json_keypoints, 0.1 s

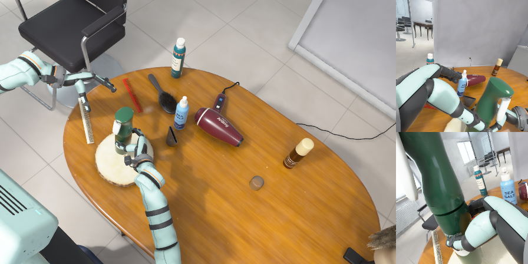R 516 130 174, -16 91 -37, 98 18 0, 44, tips 12 12 104, 17 68 105, 3 70 105. L 509 208 322, 3 -82 -58, -100 -4 -1, 81, tips 13 10 103, 18 -89 104, 3 -89 105. Camera 183 -278 1157, 46 21 -86, 64 -76 15
{"right": {"points": [535.4, 20.1, 218.6, 484.3, 124.1, 173.9, 547.3, 135.3, 173.8], "thumb": [12.3, 12.3, 104.5], "index": [17.3, 68.3, 105.2], "middle": [2.6, 69.6, 105.1]}, "left": {"points": [504.7, 305.9, 391.4, 458.4, 206.0, 322.1, 558.9, 209.6, 322.6], "thumb": [12.7, 10.3, 103.3], "index": [17.8, -89.0, 104.3], "middle": [3.4, -89.5, 105.3]}}

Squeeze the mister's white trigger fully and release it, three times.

{"right": {"points": [535.7, 19.5, 218.7, 491.9, 124.8, 174.0, 540.6, 133.4, 174.0], "thumb": [16.7, 49.7, 91.3], "index": [16.9, 43.1, 99.2], "middle": [3.3, 54.3, 101.9]}, "left": {"points": [504.4, 306.2, 391.3, 458.2, 206.1, 322.2, 558.7, 209.9, 322.7]}}
